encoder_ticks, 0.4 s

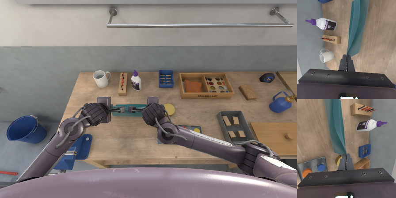R joints 25 25 -72 111 35 -81 -51, 470 -18 153, 61 0 -79, 79 0 61, 2. L joints -11 34 -17 124 -17 -66 -38, 470 193 153, 62 0 -79, -79 1 -62, 2. Torso joints 920. Base. Head 0 56. Camera 125 1 739, 56 0 -83, 0 -100 0
2330,2334,1231,3306,2449,1124,1464,2,1922,2434,1849,3454,1854,1301,1620,2,920,0,0,2048,2048,2686

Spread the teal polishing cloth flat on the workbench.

2298,2344,1183,3281,2458,1161,1502,0,1889,2515,1754,3433,1981,1355,1617,0,921,0,0,2048,2047,2686
